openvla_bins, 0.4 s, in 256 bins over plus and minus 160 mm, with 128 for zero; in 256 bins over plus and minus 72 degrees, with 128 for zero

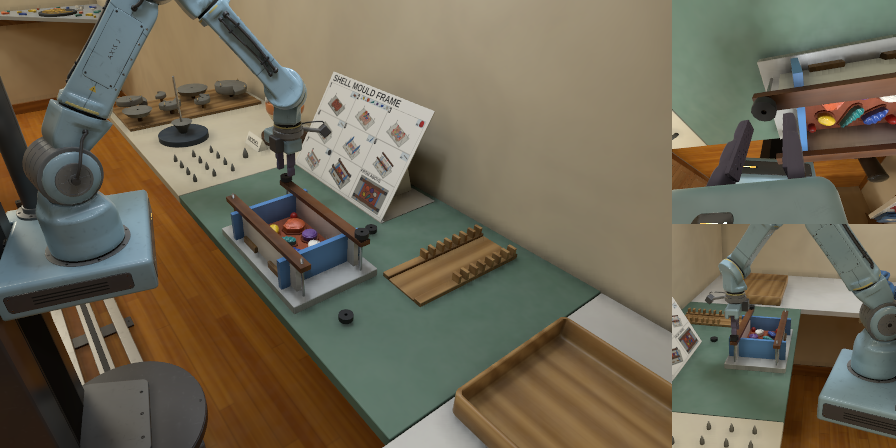R -111 -130 1140, -1 84 55, 62 44 -65, 36. Base. Camera 657, 0 -84 -55

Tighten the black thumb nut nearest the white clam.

146 143 103 129 65 87 127 128 128 128
